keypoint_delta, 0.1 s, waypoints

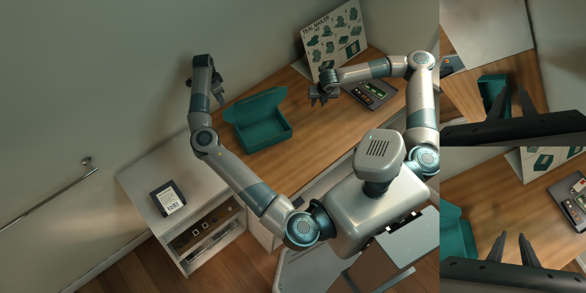R 354 1327 1083, 1 95 31, 100 0 -5, 34. L -100 1215 1037, 19 98 9, -46 1 89, 30. Base. Camera 1455, -7 84 55, 100 9 0

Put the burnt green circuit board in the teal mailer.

R555501550547500516529500462 L500501500500499500500499500 B500500500
